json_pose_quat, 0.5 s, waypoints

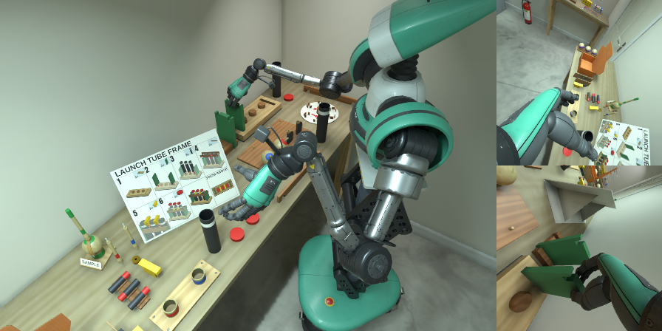R 571 -433 183, 45 -25 -85, 48 88 -1, 18, tips 16 30 124, 24 63 125, 6 62 126, -10 43 56, -22 42 51. L 440 340 452, 72 -43 -54, -21 -88 42, 96, tips 15 12 123, 21 -106 124, 4 -106 125, -13 -107 122, -28 -104 102. Base. Camera 300 863 1057, 12 -71 -70, -99 -11 -6
{"right": {"position": [0.571, -0.433, 0.183], "rotation": [0.261, 0.235, 0.934, -0.069], "gripper": 0.018, "thumb": [0.016, 0.030, 0.124], "index": [0.024, 0.063, 0.125], "middle": [0.006, 0.062, 0.126], "ring": [-0.010, 0.043, 0.056], "little": [-0.022, 0.042, 0.051]}, "left": {"position": [0.440, 0.340, 0.452], "rotation": [0.241, 0.878, -0.004, 0.414], "gripper": 0.096, "thumb": [0.015, 0.012, 0.123], "index": [0.021, -0.106, 0.124], "middle": [0.004, -0.106, 0.125], "ring": [-0.013, -0.107, 0.122], "little": [-0.028, -0.104, 0.102]}, "base": [0.000, 0.000, 0.000]}

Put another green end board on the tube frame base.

{"right": {"position": [0.578, -0.413, 0.220], "rotation": [0.250, 0.235, 0.937, -0.072], "gripper": 0.032, "thumb": [0.015, 0.022, 0.124], "index": [0.024, 0.072, 0.126], "middle": [0.007, 0.072, 0.126], "ring": [-0.010, 0.041, 0.064], "little": [-0.021, 0.039, 0.056]}}
